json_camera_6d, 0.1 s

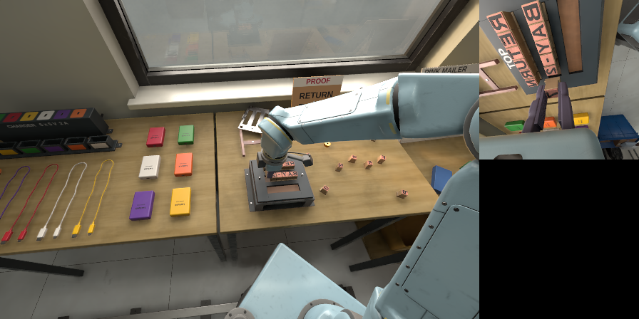R 91 42 595, 0 57 82, 10 82 -57, 18. Base. Camera 628, 0 -57 -82
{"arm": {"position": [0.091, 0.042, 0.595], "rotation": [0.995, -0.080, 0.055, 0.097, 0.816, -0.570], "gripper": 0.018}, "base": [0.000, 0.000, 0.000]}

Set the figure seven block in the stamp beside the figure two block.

{"arm": {"position": [0.090, 0.048, 0.603], "rotation": [0.995, -0.081, 0.055, 0.097, 0.816, -0.570], "gripper": 0.013}, "base": [0.000, 0.000, 0.000]}
